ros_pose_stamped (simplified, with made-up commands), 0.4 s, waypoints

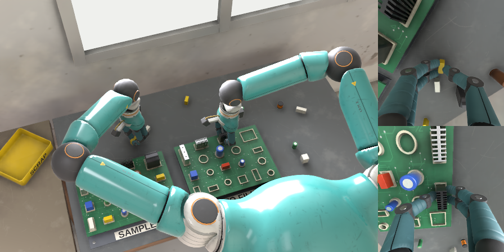R 442 66 41, 4 1 -100, 99 12 4, 15, tips 0 -16 145, 12 17 146, -12 17 147. L 506 350 26, 0 0 -100, 74 68 0, 5, tips 0 11 145, 12 -10 146, -12 -11 146. Base. Camera -328 350 1289, 55 -12 -83, -20 -98 1
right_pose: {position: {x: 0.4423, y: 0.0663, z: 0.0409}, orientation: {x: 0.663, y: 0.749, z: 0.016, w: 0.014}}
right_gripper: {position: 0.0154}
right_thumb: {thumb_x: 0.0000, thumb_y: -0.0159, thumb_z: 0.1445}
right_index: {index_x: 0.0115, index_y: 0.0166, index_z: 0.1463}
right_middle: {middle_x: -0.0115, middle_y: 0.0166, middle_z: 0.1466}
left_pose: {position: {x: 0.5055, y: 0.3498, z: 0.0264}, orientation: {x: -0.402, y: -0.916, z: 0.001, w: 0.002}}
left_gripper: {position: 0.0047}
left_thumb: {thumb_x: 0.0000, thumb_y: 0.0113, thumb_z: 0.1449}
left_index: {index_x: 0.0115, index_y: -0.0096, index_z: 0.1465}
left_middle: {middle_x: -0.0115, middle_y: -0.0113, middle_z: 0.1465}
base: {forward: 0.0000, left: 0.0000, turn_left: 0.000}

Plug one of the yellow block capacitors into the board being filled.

right_pose: {position: {x: 0.4421, y: 0.0669, z: 0.0532}, orientation: {x: 0.662, y: 0.749, z: 0.016, w: 0.014}}
right_gripper: {position: 0.0212}
right_thumb: {thumb_x: 0.0000, thumb_y: -0.0187, thumb_z: 0.1445}
right_index: {index_x: 0.0115, index_y: 0.0185, index_z: 0.1462}
right_middle: {middle_x: -0.0115, middle_y: 0.0190, middle_z: 0.1466}
left_pose: {position: {x: 0.5056, y: 0.3498, z: 0.0266}, orientation: {x: -0.402, y: -0.916, z: 0.001, w: 0.001}}
left_gripper: {position: 0.0000}
left_thumb: {thumb_x: 0.0000, thumb_y: -0.0155, thumb_z: 0.1299}
left_index: {index_x: 0.0115, index_y: 0.0119, index_z: 0.1350}
left_middle: {middle_x: -0.0115, middle_y: 0.0100, middle_z: 0.1358}
